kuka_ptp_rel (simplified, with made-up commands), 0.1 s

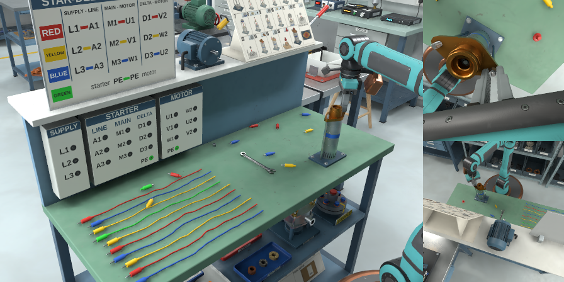R joints 15 -13 102 0 91 119, 500 -123 201, 0 0 -100, 72 -70 0, 12. Base. Camera -304 1097 811, 70 -53 -48, -60 -80 2

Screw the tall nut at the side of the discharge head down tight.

PTP_REL {A1 0.19, A2 -0.11, A3 0.10, A4 0.38, A5 -0.24, A6 9.70}
GRIP(7.0)
